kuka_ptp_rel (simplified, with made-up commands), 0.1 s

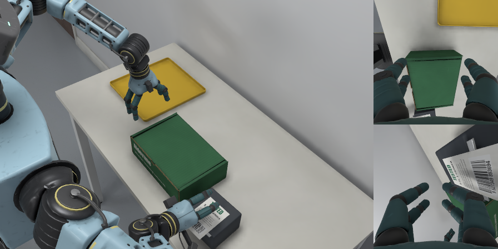R joints 64 72 -124 138 -42 -69 -36, 413 -207 142, 93 12 -34, -36 47 -81, 23, tips 19 -20 132, 19 20 131, -19 20 131, -19 -20 131. L joints 115 40 -127 109 -85 61 63, 477 168 179, 14 0 -99, 99 0 14, 103, tips 19 59 131, 19 -60 131, -19 -59 131, -19 59 131. Torso joints 732. Base. Camera 23 -629 1020, 42 56 -72, 80 -60 1

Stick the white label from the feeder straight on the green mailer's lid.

R: PTP_REL {A1 -3.48, A2 0.01, A3 -0.12, A4 -0.52, A5 -4.70, A6 -2.78, A7 -3.83}
R: GRIP(22.9)
L: PTP_REL {A1 0.05, A2 0.00, A3 0.04, A4 0.00, A5 0.06, A6 0.07, A7 -0.02}
L: GRIP(102.4)
